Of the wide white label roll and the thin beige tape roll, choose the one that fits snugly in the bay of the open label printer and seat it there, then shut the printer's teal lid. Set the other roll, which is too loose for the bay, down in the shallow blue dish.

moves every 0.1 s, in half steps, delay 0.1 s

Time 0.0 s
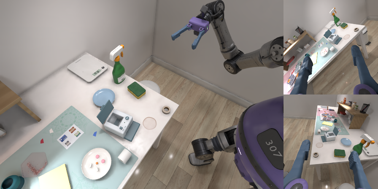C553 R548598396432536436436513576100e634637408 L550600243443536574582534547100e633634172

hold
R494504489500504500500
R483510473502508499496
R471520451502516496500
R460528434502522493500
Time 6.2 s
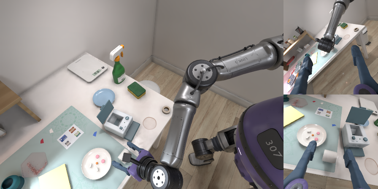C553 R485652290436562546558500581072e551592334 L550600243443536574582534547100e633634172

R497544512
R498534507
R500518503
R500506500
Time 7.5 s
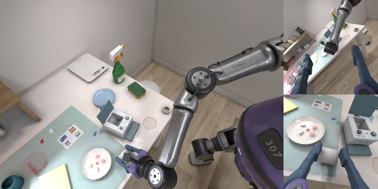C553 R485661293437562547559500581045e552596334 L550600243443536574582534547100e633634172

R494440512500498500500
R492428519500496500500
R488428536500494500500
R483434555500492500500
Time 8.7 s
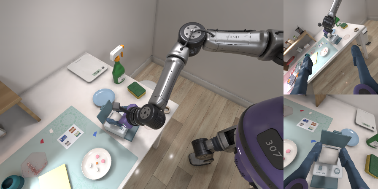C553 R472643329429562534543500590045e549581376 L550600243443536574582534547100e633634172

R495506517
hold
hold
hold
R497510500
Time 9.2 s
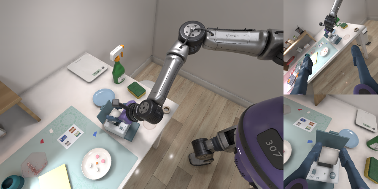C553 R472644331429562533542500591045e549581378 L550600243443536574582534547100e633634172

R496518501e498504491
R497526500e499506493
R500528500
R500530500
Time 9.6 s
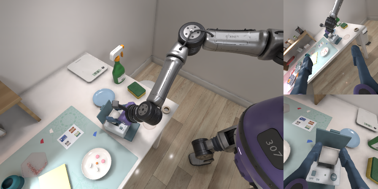C553 R471647332429562533542500591045e549582376 L550600243443536574582534547100e633634172

R500528500
R500526500
R500524500
R500514500
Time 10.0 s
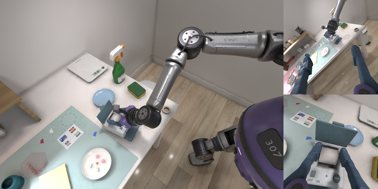C553 R471654332429562533542500591045e549586374 L550600243443536574582534547100e633634172

hold
hold
R500500500500500500510
R500500500500500500509
hold
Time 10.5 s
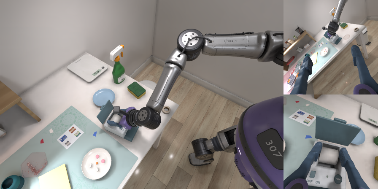C553 R471655332429562533542500591045e549587374 L550600243443536574582534547100e633634172

hold
hold
hold
hold
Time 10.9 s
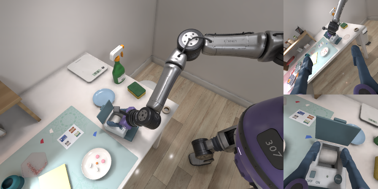C553 R471655331429562533542500591054e549587374 L550600243443536574582534547100e633634172

hold
R498480501499500498490
R497458503497500497471
R493438503496500495500
R488428504497500493460
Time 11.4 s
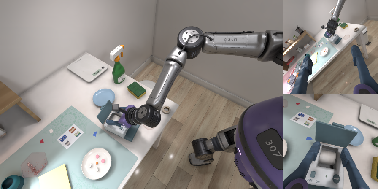C553 R470649332430563532542500591044e549582377 L550600243443536574582534547100e633634172

R464434516498500494500e498458504
R443454525499500496500e497474493
R437482527
R446508525499500498500
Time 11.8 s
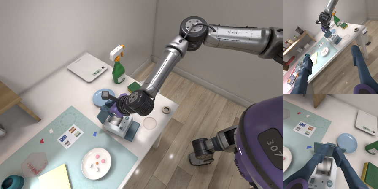C553 R461637336432567531542500591012e549577376 L550600243443536574582534547100e634633173

R461520518
R476524509
R490516503
hold
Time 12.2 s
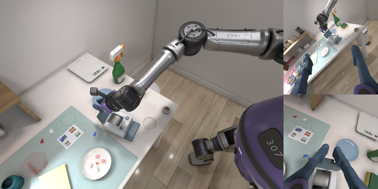C553 R454641339433567531542500591012e548580373 L550600243443536574582534547100e634633172

R500500500
hold
R503500500
R517498492
R533494484501500502500
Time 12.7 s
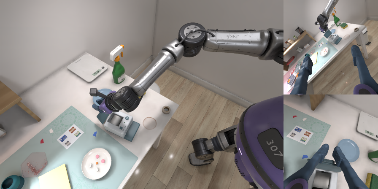C553 R454641339433567531542500591012e548580374 L550600243443536574582534547100e634633172

R546494481503500503500
R551498480503500503500
R551508477501500504500
R551518477
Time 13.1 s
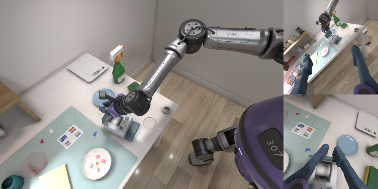C553 R463640335431565531541500591012e549579377 L550600243443536574582534547100e634633172

R548528480501500502500e499506498
R541532480503500503500
R533536484
R525538490501500502500
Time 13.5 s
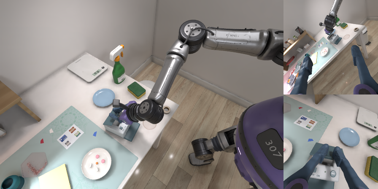C553 R473646330429563532541500591012e549581378 L550600243443536574582534547100e633634172

R513532494
R507524497
R503518497501500502500
R503518497
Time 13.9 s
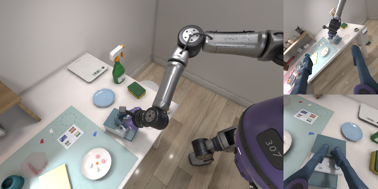C553 R477653329428562532541500591012e549585376 L550600243443536574582534547100e633634172

R503518497
hold
hold
R508494501499500498504
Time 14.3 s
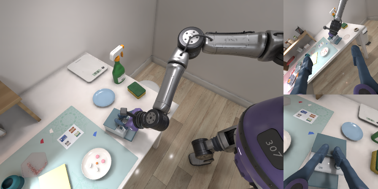C553 R477653329428561533541500591012e549586376 L550600243443536574582534547100e633634172

R518480503497500497513
R540472514499498498500
R564482523500496497509e514482550
R578498530500496497500e517488550
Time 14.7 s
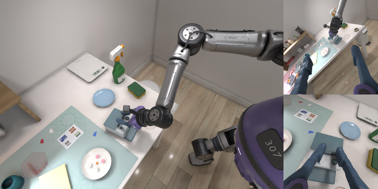C553 R484650331428562531540500592030e551582383 L550600243443536574582534547100e633634172

R585512532499496498508e520494551
R590518533
R590516533500496497509
R592518534500496497500
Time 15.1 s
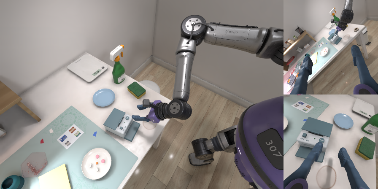C553 R501651336428563529537501593042e555582392 L550600243443536574582534547100e633634172

R592518534500496500509e524506540
R590518533502496499500
R587518532500498497506
R582518529500498497500e512496521
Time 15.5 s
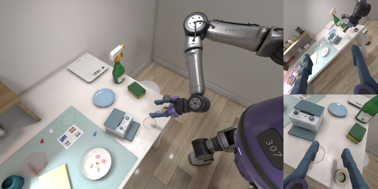C553 R524655345428564526534500594065e562585403 L550600243443536574582534547100e633634172

R571514525499496498504e489460493
R553508519e477450475
R535506515e477462472
R517504509502500499500e488482482
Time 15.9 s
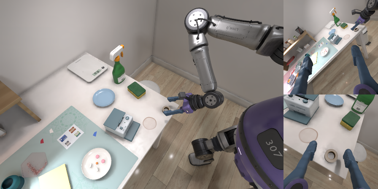C553 R537658349427565523531501595071e560579401 L550600243443536574582534547100e633633172

Re497496493
hold
hold
hold
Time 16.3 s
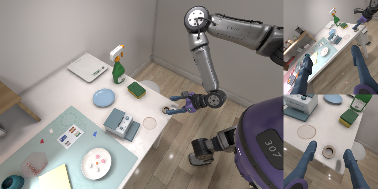C553 R539658350428565524531500595071e559576399 L550600243443536574582534547100e632634172

hold
R493516503e490492485
R485530507500500500496e483486473
R482536507e481490467
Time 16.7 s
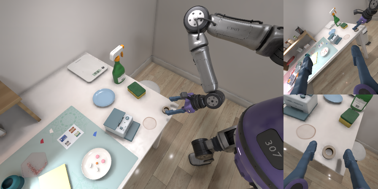C553 R538661351428565524531500595070e557575396 L550600243443536574582534547100e633634172

R485538504499502498490e486504473
R488534502500502497500e491512479
R493526501e494512487
R497514500
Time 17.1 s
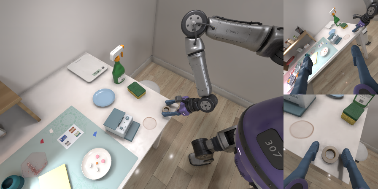C553 R535668352428565525532499595060e554576392 L550599243443536574582534547100e633634172

hold
hold
R500498500500500500478
hold
R500500500
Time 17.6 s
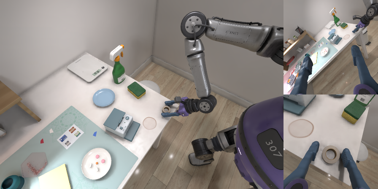C553 R535669352429565525532499595058e554577391 L550600243443536574582534547100e633634172

hold
hold
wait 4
R497480503500498500500
R490460503498496501500
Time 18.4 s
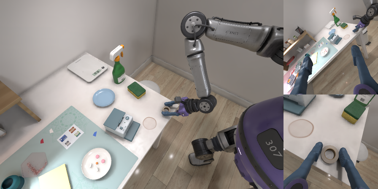C553 R535669352429565525532499595043e555575392 L550600243443536574582534547100e633634172

R472444507498494501500e525458544
R450438512500490500500e543464566
R427452515500486500500e548474569
R410474519501484502500e541490554
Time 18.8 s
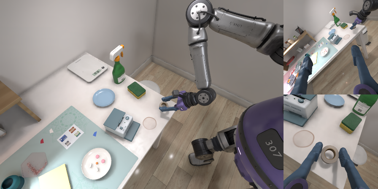C553 R527657354427566520526500596043e562567405 L550599243443536574582534547100e633633172

R401490520501484502500e534506542
R398498520498484501500e531518539
R398500520498484501500e525526531
R399500522500484500500e518532522
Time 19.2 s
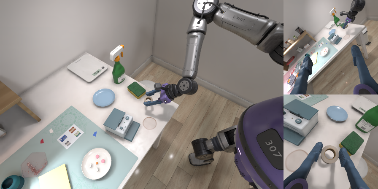C553 R505655358425565511515500599043e569571412 L550599243443536574582534547100e633634172

R399502522500484500500e512536511 Le502500499
R400502519498484501500e500528500 Le500500500
R398502520498484501500e492526491
R400502519500484500500e478514476
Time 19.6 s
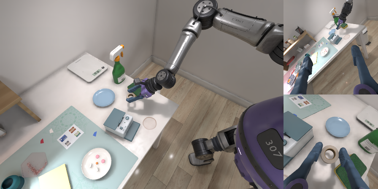C553 R482654363424565502502500600043e569577412 L550600243443536574582534547100e633634172

R403504519500484500500
R403504519500484500500e466504458
R410506516500486500500e462506449
R422508514500488500500e459506443
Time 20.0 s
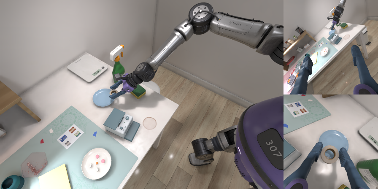C553 R463655367424565494492500600043e563578406 L550600243443536574582534547100e633634172

R442512508500490500500e468514451
R465522505500494500500e482522465
R486520501
hold
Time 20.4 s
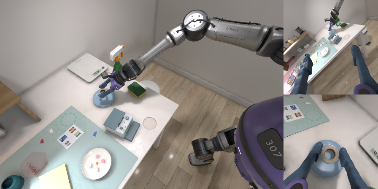C553 R450657369425565488484500599043e557580396 L550600243443536574582534547100e633633172

hold
hold
R502516499
R502530499e504532499
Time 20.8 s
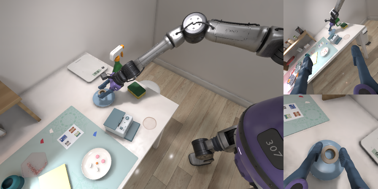C553 R449658369425565488484500599043e557581395 L550600243443536574582534547100e633633172

R502536499e502536496
R500534503
R499526498
R502522499
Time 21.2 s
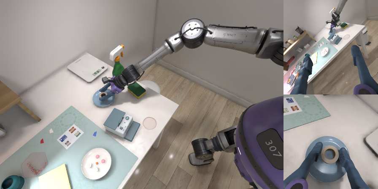C553 R449666369425565488484500599043e557587394 L550600243443536574582534547100e633634172

R502514499
hold
hold
R500502500500500500510
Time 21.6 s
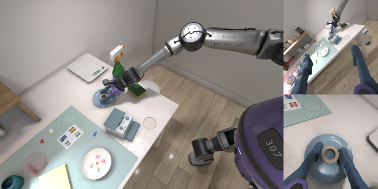C553 R449668369425565488484500599043e556590393 L550600243443536574582534547100e633634172

hold
hold
hold
R500496500
R501478502
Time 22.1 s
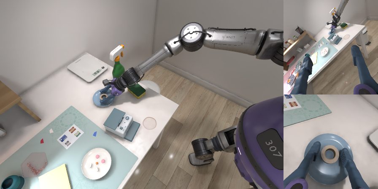C553 R449669369425565488484500599053e556590393 L550600243443536574582534547100e633634172

R504454502500500500509
R518430503
R535416505500500500516e532446562
R549418507
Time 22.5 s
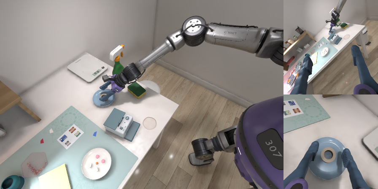C553 R451659370425565488484500599062e559584399 L550600243443536574582534547100e633634172

R556428509500500500504
R547446508
R535466505
R517484502
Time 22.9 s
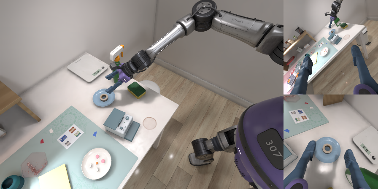C553 R463642371424564488484500599075e570575414 L550600243443536574582534547100e633634172

hold
hold
hold
hold
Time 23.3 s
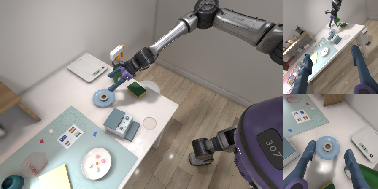C553 R464641372425565488484500599075e571575414 L550600243443536574582534547100e633634172

hold
hold
hold
hold
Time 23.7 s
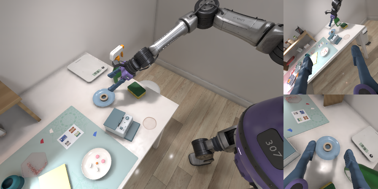C553 R464641372425565488484500599075e571575414 L550600243443536574582534547100e633634172

hold
hold
hold
hold
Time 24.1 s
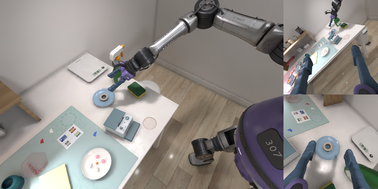C553 R464641372425565488484500599075e571575414 L550600243443536574582534547100e633634172

done
